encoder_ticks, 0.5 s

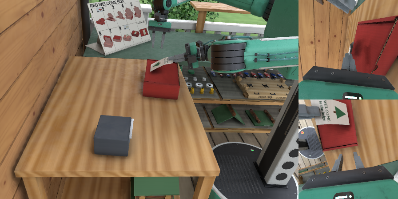R joints 96 42 -101 90 104 -71 -42, 652 -193 143, 3 26 -96, 100 -6 2, 35. L joints 86 12 -111 114 7 -95 21, 591 -43 138, 95 -6 -30, -30 2 -95, 0. Torso joints 637. Base. Camera 734 1011 605, -5 -83 -55, -100 0 8
3145,2526,896,3072,3234,1242,1572,35,3025,2179,784,3344,2131,965,2284,0,637,0,0,2048

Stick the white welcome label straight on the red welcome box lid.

3148,2503,891,3067,3223,1237,1593,28,3022,2179,784,3336,2131,966,2285,0,636,0,0,2048
